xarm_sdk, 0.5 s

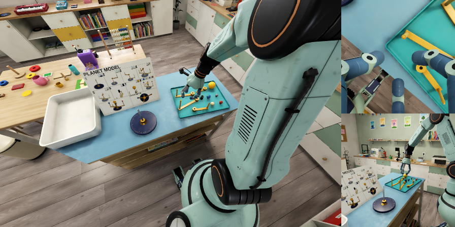R 413 -66 188, 8 27 -96, 17 -95 -25, 42, tips 0 -29 147, 25 14 146, -25 14 146. Base. Camera 36 185 705, 48 -19 -86, -36 -93 0
arm.set_servo_cartesian([413.2, -65.7, 187.8, -165.3, -6.9, 8.1])
arm.set_gripper_position(249)
arm.move_thumb(0.0, -28.9, 146.5)
arm.move_index(24.9, 14.3, 146.2)
arm.move_middle(-24.9, 14.4, 146.2)
base.move(0.0, 0.0, 0.0)

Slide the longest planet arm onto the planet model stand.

arm.set_servo_cartesian([437.9, -129.7, 154.7, -174.4, -9.1, -8.7])
arm.set_gripper_position(253)
arm.move_thumb(0.0, -29.4, 146.7)
arm.move_index(25.3, 14.5, 146.3)
arm.move_middle(-25.3, 14.5, 146.3)
